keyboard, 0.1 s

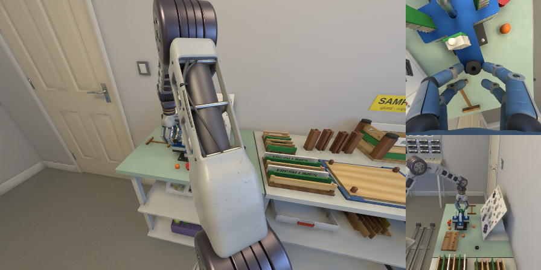R -159 417 650, 0 100 0, -51 0 -86, 33, tips 18 -25 147, 18 24 147, -18 23 146, -18 -23 146. Base. Head -52 31. Camera 511, 0 51 86, 100 0 0

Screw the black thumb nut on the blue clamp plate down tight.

> d5 w2 q8 x14 thumb 0 2 -1 index 0 -3 -1 middle 0 -4 -1 ring 0 4 -1
